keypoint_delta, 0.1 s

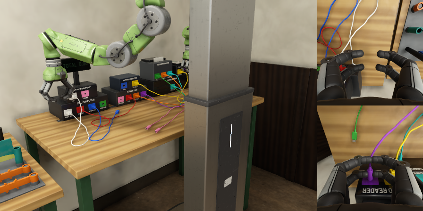R 196 358 1790, 1 100 -1, -74 0 -67, 0, tips 19 -1 128, 18 8 128, -18 10 127, -18 -11 127. L -431 331 1113, 0 100 0, -76 0 -65, 27, tips 18 21 131, 18 -21 131, -18 -21 131, -18 21 131. Base. Camera 477, -1 31 95, 100 2 0

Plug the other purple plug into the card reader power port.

R492496510503499504496499498t500523478i500464465m500466469r500535469 L499501501497500497504500503t500501500i500500500m500499500r500501500 B500500500
